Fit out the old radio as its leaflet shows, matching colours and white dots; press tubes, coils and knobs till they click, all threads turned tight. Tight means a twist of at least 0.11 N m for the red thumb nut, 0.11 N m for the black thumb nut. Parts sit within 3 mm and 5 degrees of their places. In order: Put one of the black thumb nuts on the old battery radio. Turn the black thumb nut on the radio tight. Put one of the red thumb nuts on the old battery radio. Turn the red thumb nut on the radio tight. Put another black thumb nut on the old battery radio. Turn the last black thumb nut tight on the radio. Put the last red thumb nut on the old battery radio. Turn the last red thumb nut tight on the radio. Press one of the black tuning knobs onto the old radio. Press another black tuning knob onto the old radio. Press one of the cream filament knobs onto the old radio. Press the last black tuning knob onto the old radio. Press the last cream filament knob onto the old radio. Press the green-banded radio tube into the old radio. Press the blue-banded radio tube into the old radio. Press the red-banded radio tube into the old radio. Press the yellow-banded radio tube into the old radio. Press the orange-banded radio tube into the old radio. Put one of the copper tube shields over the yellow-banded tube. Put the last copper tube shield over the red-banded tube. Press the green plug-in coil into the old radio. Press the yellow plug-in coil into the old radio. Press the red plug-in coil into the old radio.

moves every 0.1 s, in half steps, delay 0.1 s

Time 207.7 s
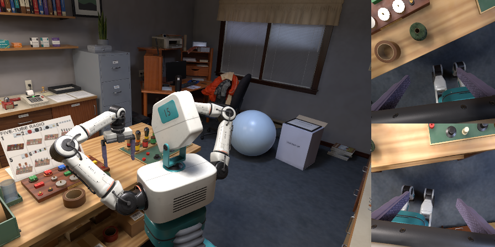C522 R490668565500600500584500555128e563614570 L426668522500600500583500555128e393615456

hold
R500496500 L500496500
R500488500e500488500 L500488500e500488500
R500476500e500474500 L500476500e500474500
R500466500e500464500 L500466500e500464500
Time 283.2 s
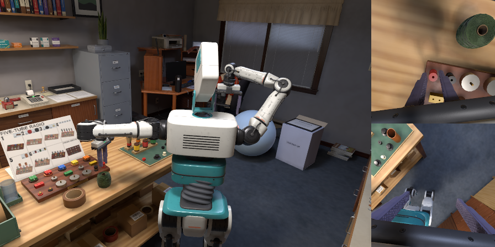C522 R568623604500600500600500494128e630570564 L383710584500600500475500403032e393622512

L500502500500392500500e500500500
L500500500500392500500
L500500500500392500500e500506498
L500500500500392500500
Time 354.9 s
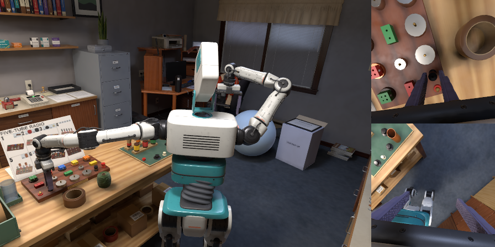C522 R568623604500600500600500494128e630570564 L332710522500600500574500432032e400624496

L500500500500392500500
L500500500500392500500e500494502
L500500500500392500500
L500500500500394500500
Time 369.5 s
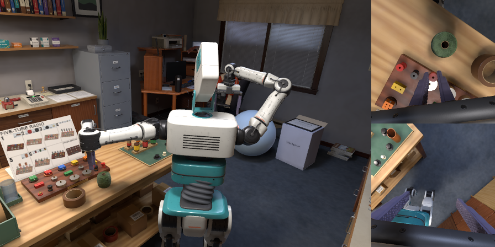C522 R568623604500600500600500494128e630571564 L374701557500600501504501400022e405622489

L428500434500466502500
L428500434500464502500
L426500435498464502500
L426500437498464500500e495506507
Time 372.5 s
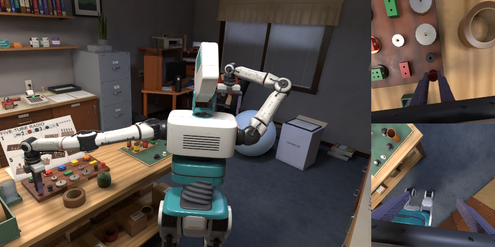C522 R568623604500600500600500494128e630571564 L324710512500600500577500436022e397630502

L500502500500604500500
L500502500500604500500
L500502500500604500500e504508498
L500502500500604500500
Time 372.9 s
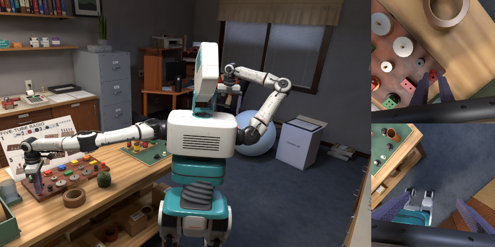C522 R568623604500600500600500494128e630571564 L324710512500600500516500401022e397630501

L500502502500604500500
L500502502500604500500
L500502502500604500500
L500502502500604500500
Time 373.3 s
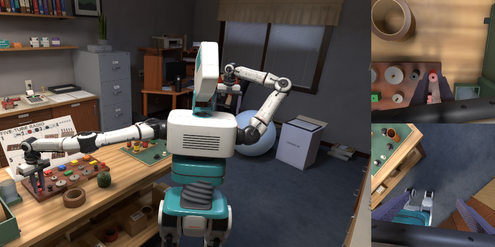C522 R568623604500600500600500494128e630570564 L324710512500600500441500419022e398631501

L500502502500604500500e502508498
L500502502500604500500
L500502502500604500500
L500502502500604500500
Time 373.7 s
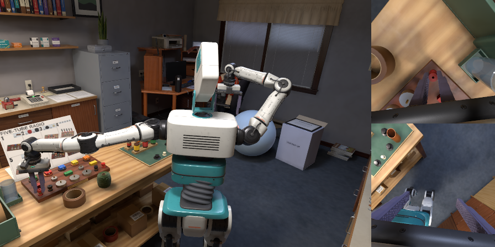C522 R568623604500600500600500494128e630571564 L324710512500600500401500486022e398632501

L500502502500604500500
L500502502500604500500
L500502502500604500500e498508500
L500502502500604500500
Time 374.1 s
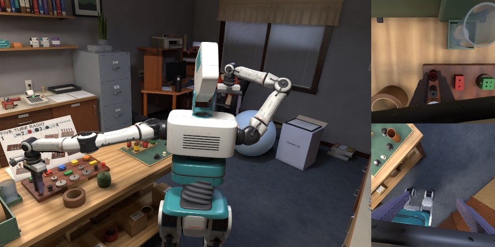C522 R568623604500600500600500494128e630570564 L324710512500600500420500561022e398631501

L500502502500604500500
L500502502500596498500
L500502502500560498500
L500502502500522500500
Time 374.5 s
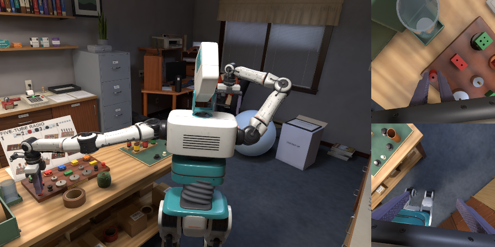C522 R568623604500600500600500494128e630570564 L324710512500600500485500599022e398632501

hold
hold
L500502502500498500510
hold
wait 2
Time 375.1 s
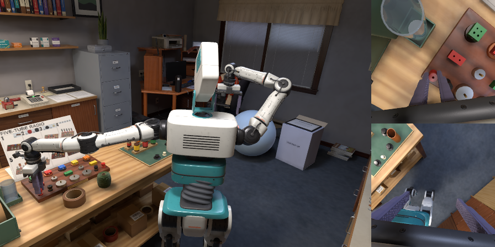C522 R568623604500600500600500494128e630570564 L324710512500600500495500600022e398632501

hold
hold
L500500498500492500500
L500500498500454500500
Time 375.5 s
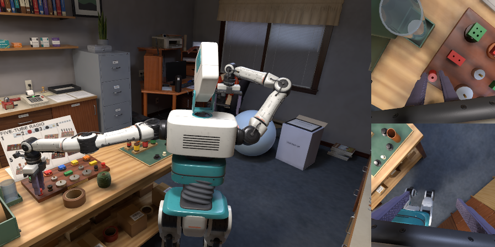C522 R568623604500600500600500494128e630570564 L324711513500600500494500600032e398632501

L500500500500414500500e502504500
L500500500500396500500
L500500500500392500500
L500500500500392500500
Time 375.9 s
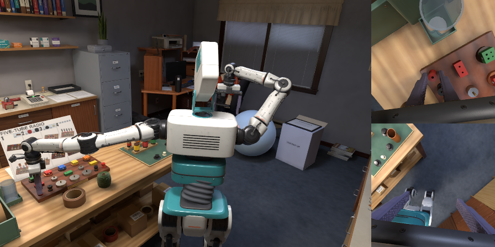C522 R568623604500600500600500494128e630570564 L324711512500600500443500582032e398632501

L500500500500392500500
L500500500500392500500e504504498
L500500498500394500500
L500500498500394500500
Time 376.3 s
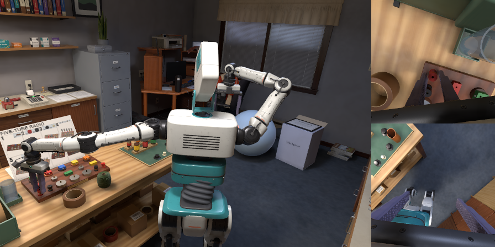C522 R568623604500600500600500494128e630571564 L324711513500600500401500514032e397632502

L500500500500392502500
L500500500500392502500
L500498500500392500500e502504500
L500500502500392500500
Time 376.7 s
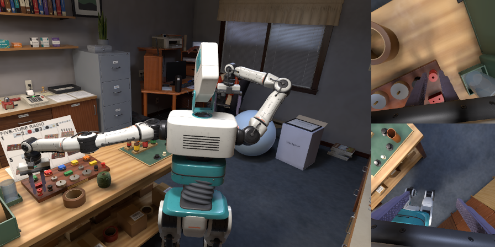C522 R568623604500600500600500494128e630571564 L324711512500600500422500437032e398631501

L500502502500394500500
L500500498500394500500
L500498500500392500500
L500500500500392500500
